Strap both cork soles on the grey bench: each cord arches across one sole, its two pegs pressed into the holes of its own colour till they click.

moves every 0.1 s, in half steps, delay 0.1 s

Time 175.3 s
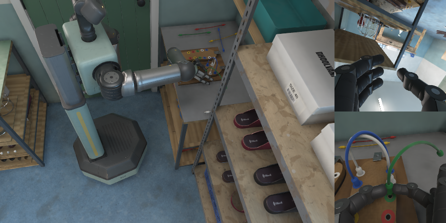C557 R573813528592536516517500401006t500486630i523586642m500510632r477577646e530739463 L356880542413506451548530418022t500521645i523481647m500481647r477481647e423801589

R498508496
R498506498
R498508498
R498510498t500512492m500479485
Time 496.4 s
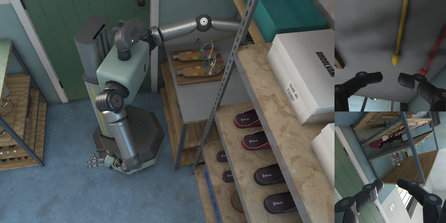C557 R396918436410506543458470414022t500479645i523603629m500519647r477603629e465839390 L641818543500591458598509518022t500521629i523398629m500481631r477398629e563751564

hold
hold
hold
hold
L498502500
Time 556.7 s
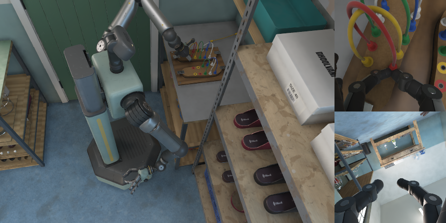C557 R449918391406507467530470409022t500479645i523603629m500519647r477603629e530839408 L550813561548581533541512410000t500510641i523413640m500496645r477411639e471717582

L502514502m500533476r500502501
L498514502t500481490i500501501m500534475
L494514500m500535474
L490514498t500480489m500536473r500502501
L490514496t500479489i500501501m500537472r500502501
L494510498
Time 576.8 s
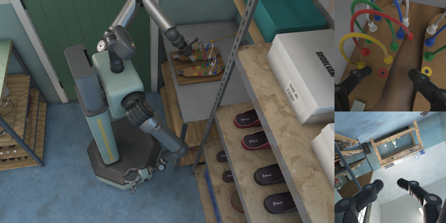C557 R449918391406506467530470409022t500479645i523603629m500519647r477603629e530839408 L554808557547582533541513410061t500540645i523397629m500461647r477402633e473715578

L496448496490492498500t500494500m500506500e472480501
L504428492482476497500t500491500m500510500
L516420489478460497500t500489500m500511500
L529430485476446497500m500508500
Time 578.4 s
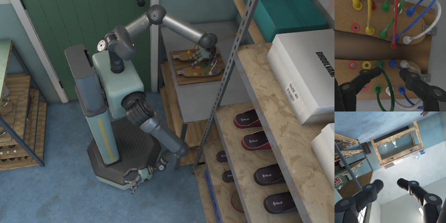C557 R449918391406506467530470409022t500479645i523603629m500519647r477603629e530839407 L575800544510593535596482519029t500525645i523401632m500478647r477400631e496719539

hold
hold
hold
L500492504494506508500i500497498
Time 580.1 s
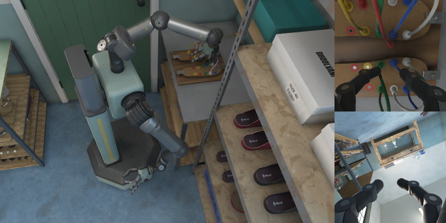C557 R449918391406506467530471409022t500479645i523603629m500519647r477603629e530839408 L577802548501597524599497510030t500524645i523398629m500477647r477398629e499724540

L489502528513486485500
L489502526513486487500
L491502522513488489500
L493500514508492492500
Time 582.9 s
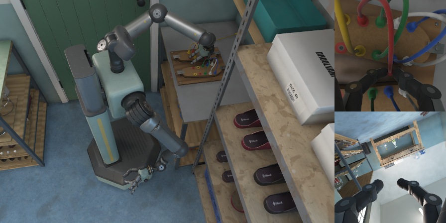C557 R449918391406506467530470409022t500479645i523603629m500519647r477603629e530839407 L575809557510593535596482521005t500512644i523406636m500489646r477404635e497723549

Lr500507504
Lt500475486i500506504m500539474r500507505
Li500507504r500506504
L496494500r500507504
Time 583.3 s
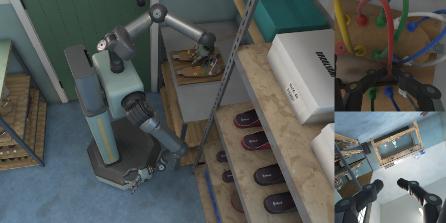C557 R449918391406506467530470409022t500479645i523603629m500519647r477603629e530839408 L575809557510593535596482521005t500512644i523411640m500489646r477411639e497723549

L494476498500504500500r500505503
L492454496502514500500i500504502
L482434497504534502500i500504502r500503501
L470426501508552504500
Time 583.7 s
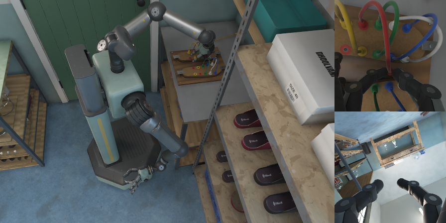C557 R449918391406506467530471409022t500479645i523603629m500519647r477603629e530839408 L574801557513593535598483508005t500512644i523418643m500489646r477416643e493717549

L458436502510560504500e429434523
L450450500514566505500i500502501r500503501e423440533
L444468500518568505500r500504502e430462551
L442482500520568505500e434474555
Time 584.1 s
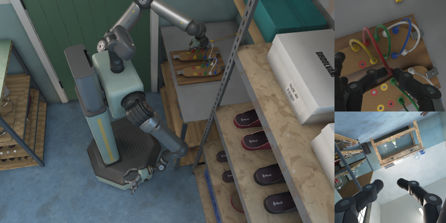C557 R449918391406506467530470409022t500479645i523603629m500519647r477603629e530839408 L564790556527590535591488459005t500512644i523420645m500489646r477420644e477705557

L440496503522566505500e439486557
L440510505524566505500e445496562
L448532510526562505500e458504554
L457550514526556505500e476518555
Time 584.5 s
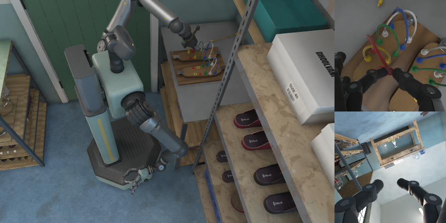C557 R449918391406506467530470409022t500479645i523603629m500519647r477603629e530839408 L552793557541585534560503420005t500512644i523421645m500489646r477423645e465704570

L475560515518540503500e504534550
L491564512512524503500e521534535
L500554508506512500500e525524515
L500534502e520516505
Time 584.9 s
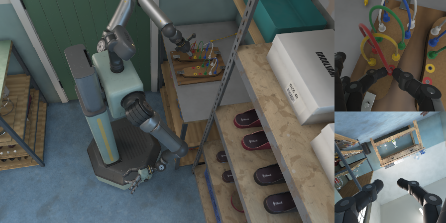C557 R449918391406506467530470409022t500479645i523603629m500519647r477603629e530839408 L550806560547582533541512410005t500512644i523421645m500489646r477423645e467710577

L498514500
hold
hold
hold
L498502502t500469481i500501500m500545464
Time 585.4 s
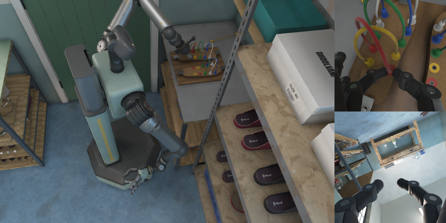C557 R449918391406506467530470409022t500479645i523603629m500519647r477603629e530839408 L550808560547582533542512410005t500512644i523421645m500489646r477423645e468711578

L502504504502500500500t500468480m500547462
L504508504t500468479i500501500
L504508504m500547461
L502508504500502500500
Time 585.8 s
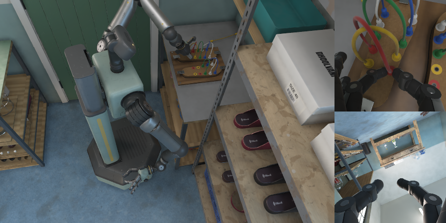C557 R449918391406506467530470409022t500479645i523603629m500519647r477603629e530839408 L551809560547582533542513410005t500512644i523422645m500489646r477423645e470712578

L500508502
L498508500
L498508500
L498510500
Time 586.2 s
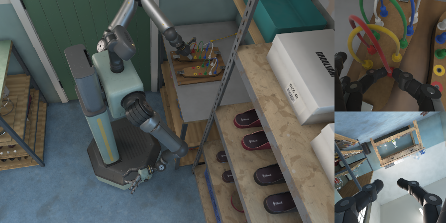C557 R449918391406506467530470409022t500479645i523603629m500519647r477603629e530839408 L551811561547582533541513410005t500512643i523422645m500489646r477423645e470712578

L498512500
L498514500e512518511
L498514502e511524516
L498516502e511522515
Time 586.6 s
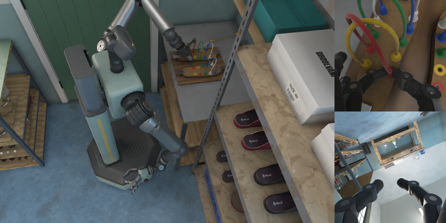C557 R449918391406506467530470409022t500479645i523603629m500519647r477603629e530839408 L551812560548581533541513410005t500511643i523422645m500489646r477423645e472715580

L498500500500500500500e500500500
L498498502t500470481
hold
hold
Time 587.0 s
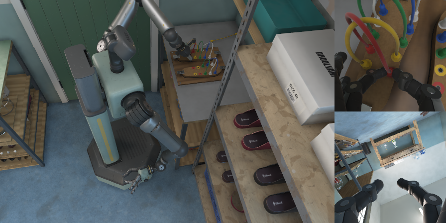C557 R449918391406506467530470409022t500479645i523603629m500519647r477603629e530839408 L551812561548581533541513410005t500511643i523422645m500489646r477423645e471715580

hold
hold
L498502500
L498504500
L498508500500500502500
L498510500
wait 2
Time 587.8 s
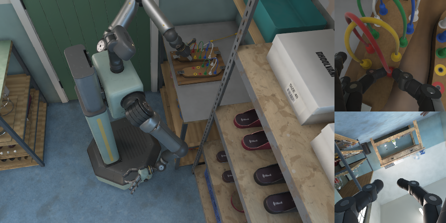C557 R449918391406507467530470409022t500479645i523603629m500519647r477603629e530839408 L551812560547581534541513410005t500511643i523422645m500489646r477423645e472715580

L498516502t500465476m500552451
L496522502t500464475m500553449
L496526502t500464473m500553450
L498524502
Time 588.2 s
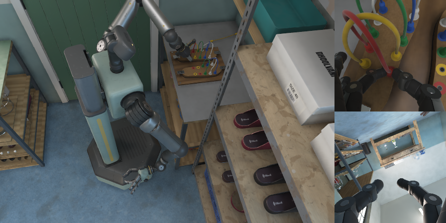C557 R449918391406506467530470409022t500479645i523603629m500519647r477603629e530839408 L551814560548581534541513410004t500511643i523422645m500489646r477423645e473716580

L498526502498500502500
hold
hold
L496510504t500473483m500546466
L496500504t500490496m500519492
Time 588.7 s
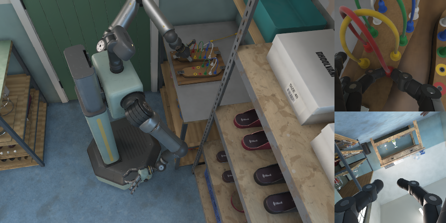C557 R449918391406506467530470409022t500479645i523603629m500519647r477603629e530839408 L551814560548581534541513410004t500509641i523422645m500487646r477423645e473716580

L498500504t500501500m500501500
L498498502
L492482502m500501500
L486462501496500502500t500499499m500501499
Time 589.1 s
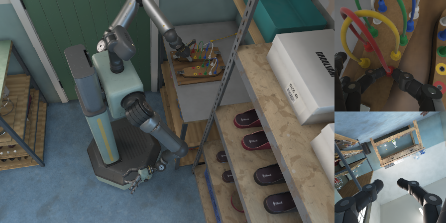C557 R449918391406506467530470409022t500479645i523603629m500519647r477603629e530839407 L551814560547582533541513410008t500512642i523422645m500486647r477423645e471715580

L480434507490502510500t500501499m500498499
L473420513481504517500t500504501i500493497m500495500r500493496
L473416521475506521500t500506502i500486492r500486492e433486529
L477422527473508523500t500506502i500484490r500483491
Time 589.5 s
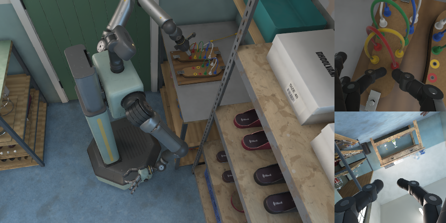C557 R449918391406506467530470409022t500479645i523603629m500519647r477603629e530839408 L547802562541587526539509408009t500512642i523421645m500485646r477422645e462712584

L481430527475508523500t500505502i500487491r500484490
L485446521481506519500i500489492r500487491
L489460516487504511500i500493495r500492493
L494472510492502508500t500502501i500495497r500495495
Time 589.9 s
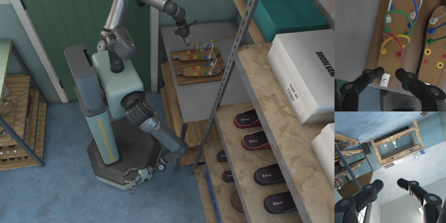C557 R449918391406506467530470409022t500479645i523603629m500519647r477603629e530839408 L542786567527596507533498406018t500518644i523403634m500482647r477401633e452711588

L496486504i500496497
L498496500498500502500i500497498r500498498
hold
Li500497498
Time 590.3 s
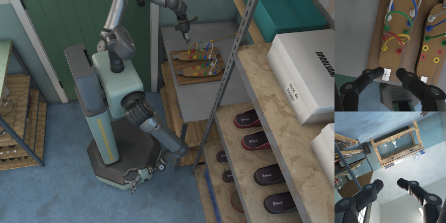C557 R449918391406506467530470409022t500479645i523603629m500519647r477603629e530839408 L542784568524597503533495406019t500519645i523399631m500482647r477398629e452711588

Li500498498 B499500501
Li500499499 B495501508
L496498500i500499499 B487504520
B477506535
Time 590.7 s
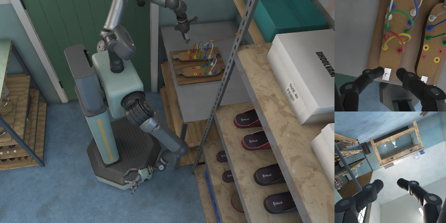C557 R449918391406506466531470410022t500479645i523603629m500519647r477603629e530839408 L541784569524597504534495406019t500519645i523399630m500482647r477398629e451711588

B467508548
B460510558
B456511565
B452511572
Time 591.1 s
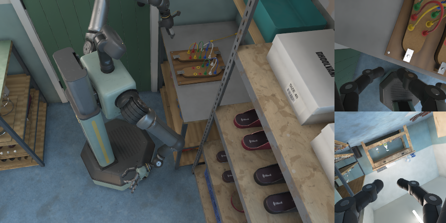C557 R446918391412506454543470415022t500479645i523603629m500519647r477603629e524839419 L513784579523597507546495411019t500519645i523399630m500482647r477398629e421710586

B451510574
B453510570
B456510566
B462509557
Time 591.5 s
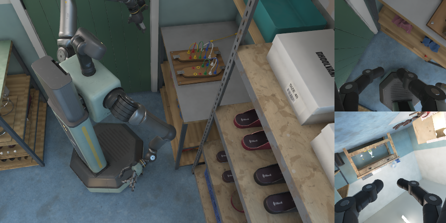C557 R442918389426507434562470427022t500479645i523603629m500519647r477603629e510839437 L461784588521597512566495425019t500519645i523399630m500482647r477398629e366711571

B468507548
B477505535
B487503520
hold
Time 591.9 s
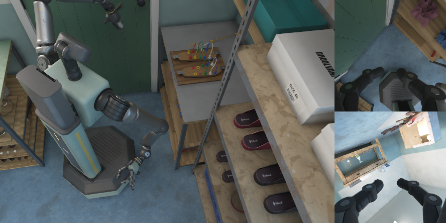C557 R440918388435507424571470436022t500479645i523603629m500519647r477603629e502839443 L432784588520597515575495434019t500519645i523399630m500482647r477398629e345711560

hold
hold
hold
hold
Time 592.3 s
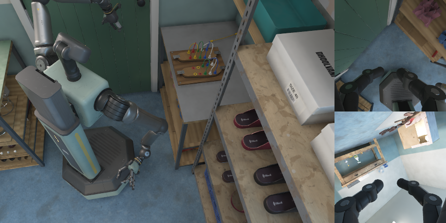C557 R440918388435506424571470436022t500479645i523603629m500519647r477603629e502839443 L433784588519597515575495434019t500519645i523399630m500482647r477398629e345711560

hold
hold
hold
Rt500499501m500501501
Rt500488504m500512503
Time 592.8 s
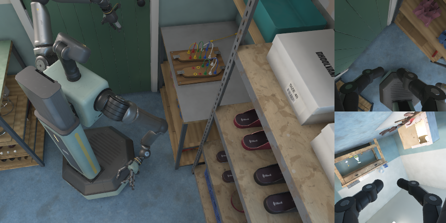C557 R440918388435506424571470436022t500479645i523603629m500519647r477603629e502839443 L432784588519597515575495434019t500519645i523399630m500482647r477398629e345711560

Rt500472506m500531505
Rt500457502m500546501
Rt500454497m500544497
hold
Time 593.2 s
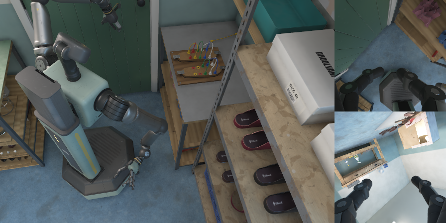C557 R440918388435506424571470436098t500445650i523603629m500560651r477603629e502839443 L432784588519597515575495434019t500519645i523399630m500482647r477398629e345711560

Rt500480495
hold
hold
R505506518492498490500t500500499m500498500 L482516493498498500500t500501500m500499500
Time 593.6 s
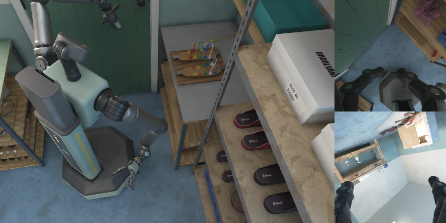C557 R440918388435506424571470436126t500426646i523603629m500573647r477603629e502839443 L432784588519597515575495434019t500519645i523399630m500482647r477398629e345711560

R510512540483498477500t500505499m500494499 L462536488494496502500
R517516567474496461500t500508499m500491499 L441558483488494501500
R526516583468494451500t500510499m500490499 L425574477484492503500
R532514597470492445500t500510500m500490500e471496575 L415584470482488503500
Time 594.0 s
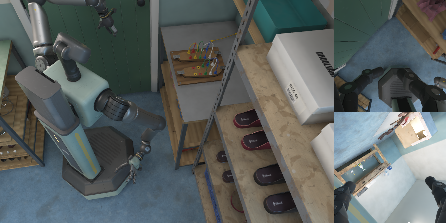C557 R443921398439509422564447444116t500432645i523603629m500566647r477603629e499840448 L423793585518598510578492437021t500520645i523399630m500481647r477398629e339715563

R534510600476492443500t500509500m500490500e481482581 L417582468482486503500
R538502602484490443500t500507500m500489500e495468576 L419580465480486505500
R542492606490490444500t500506500m500488500e507456574 L418582460478486505500
R542482606500490446500t500506500m500488499e521442569 L420582459478484505500
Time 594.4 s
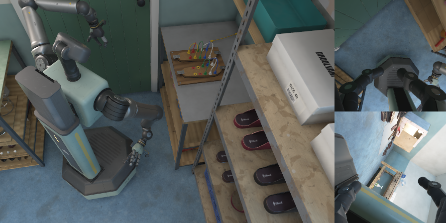C557 R453923424452522415533415459092t500442645i523603629m500552646r477603629e496834468 L403814576514599495585485449021t500520645i523399630m500481647r477398629e320730568

R542474604508488450500t500507499m500488494e525430565 L422580457476482507500
R544464604516484455500t500508500m500488490e527422559 L422580453474480507500e442580506
R542454604522482461500t500508500m500489487e528420549 L422580453474480507500
R540446602529480469500t500509497m500490489e526406551 L422578449474478509500
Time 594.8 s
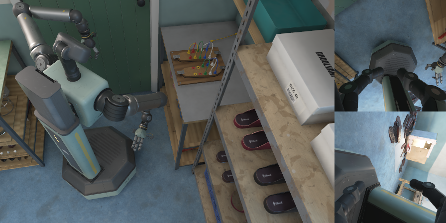C557 R463916447473545415508413452069t500449645i523603629m500536637r477603629e503817481 L386832566512597478592481465021t500520645i523399630m500481647r477398629e306747569

R538440600533476473500t500509494m500490493e520396553 L424576445474478511500e448580488
R532436591535472481500t500510491m500490497e516400543 L426574443473480513500e455580484
R528432589539470488500t500509488m500494499 L426576441473480515500e457574480
R526426589540466492500t500510488m500495500 L429576439473480515500e465566474
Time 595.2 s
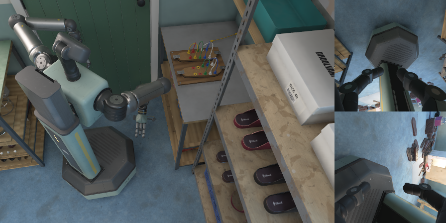C557 R471903468497569428507428431046t500461637i523603629m500525631r477603629e507795490 L370849553508591460597484484021t500520645i523399630m500481647r477398629e295765565

R522422587538464496500t500510492m500495500e503394526 L431574437473484515500e471552479
R518418585536464498500t500508496m500495500e493384526 L431576437475488517500e483540483
R517412581534464499500t500507499 L429576435477490517500e488528489
R515410575532466499500t500506500 L433576435477496517500e502520500
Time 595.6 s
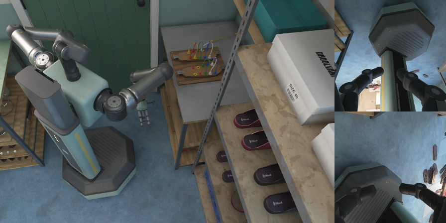C557 R476886488515586452526449418031t500471628i523603629m500520631r477603629e508771493 L354866539503582443600494496021t500520645i523399630m500481647r477398629e289774560

R517406575530468499500t500507501 L435578433477500517500e517520513
R515404575528470499500t500505500 L437578433477504517500
R513400575526474499500t500504500e485390481 L439580431477506519500
R513398573526476499500t500500499m500497499e479388475 L443582431475508523500
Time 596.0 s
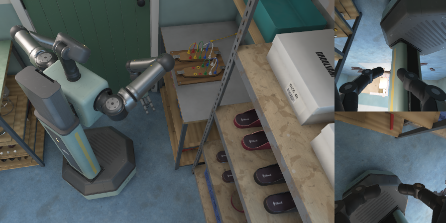C557 R479865505524594476545468417024t500477629i523603629m500519631r477603629e507749490 L340883525491570429600507494021t500520645i523399630m500481647r477398629e296779566

R513398571524480499500t500504498i500497502m500491496r500497502 L445580432471508525500
R513400567522484499500t500502500i500499500m500501500r500499500 L449578430469506527500
R515396567522484499500i500500499m500502501r500501499 L451578426467506529500
R515396565522486499500i500502498 L453576422467510529500e602626504
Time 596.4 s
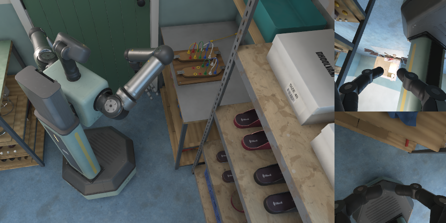C557 R482843521527596497556482419020t500479629i523601630m500517630r477601630e506731481 L327900509475548416596525485021t500520645i523399630m500481647r477398629e318796576

R513398563520490501500 L457570420467514527500e583640472
R513400561518492501500i500500501 L462562414469516521500e570642447
R513400561518492501500i500500501 L466558406469518517500e577634431
R512414553516494501500 L472548413474518511500
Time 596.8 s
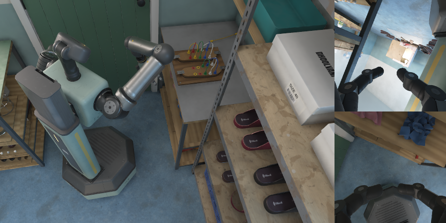C557 R485821536526596512562493422021t500480629i523603629m500518631r477603629e505721471 L318914491458520411588534466021t500520645i523399630m500481647r477398629e336826566

R510430540512496501500 L479534429478516505500
R509450528510498500500 L486522449484512499500
R505466520i500501499 L491514466490508498500
R502482510504500500500 L495508482496506500500
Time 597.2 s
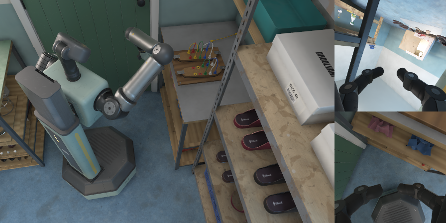C557 R487810543525595519563499423021t500480629i523601630m500518631r477603629e504717468 L314919479450507414583530454021t500520645i523399630m500481647r477398629e347839554

hold
hold
L500498500
R500498498
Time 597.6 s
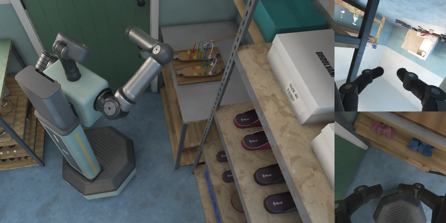C557 R487809544525595520563500423021t500480629i523601630m500518631r477603629e504717468 L314920478448507415583530452021t500520645i523399630m500481647r477398629e348840553

R498490496e494492494
R494472490
R489448482502500500500e485466469
R481426471504500500500e476450451
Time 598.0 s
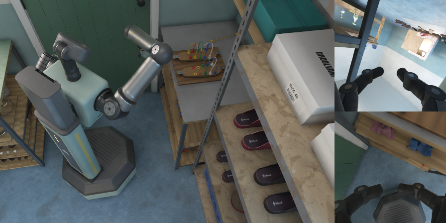C557 R486803542525594521563500423021t500480629i523601630m500518631r477603629e501713464 L314920479448507415583530452021t500520645i523399630m500481647r477398629e347840554

R474416461506500500500e479450439
R466416451508498500500e487462433
R460428442508498500500e495472432
R455444432510500500500e497480434
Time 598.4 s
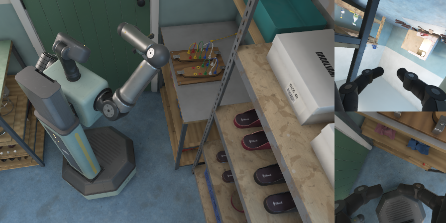C557 R479786533525593527564505423021t500480629i523601630m500518631r477603629e498704450 L314920478448507415583530452021t500520645i523399630m500481647r477398629e347840553

R453460432510500500500e501486436
R459478438508498500500e502492448
R468492451506498500500e504496464
R477498465504500502500e503498476
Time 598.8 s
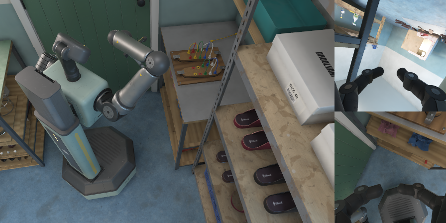C557 R470780520525591533565510424021t500480629i523601630m500518631r477603629e498702438 L314920479448507415583530452021t500520645i523399630m500481647r477398629e347840554

R485500479502500502500
hold
hold
R500498498500500500500
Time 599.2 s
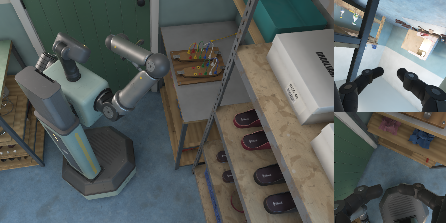C557 R468781518524591534565511425021t500480629i523601630m500518631r477603629e498702436 L314920479448507415583530452021t500520645i523399630m500481647r477398629e347840553

hold
B502498502
B508493507
B518485514
